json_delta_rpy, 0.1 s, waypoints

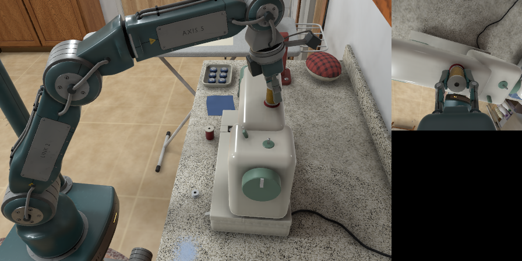R 578 209 307, 20 7 -98, 34 -94 0, 28. Camera 543 -401 736, -18 73 -66, 98 17 -8

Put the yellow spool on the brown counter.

{"arm": {"position": {"x": 0.9, "y": 0.2, "z": 43.9}, "rotation": {"roll": 0.2, "pitch": 0.4, "yaw": -0.5}, "grip": 0.00}}
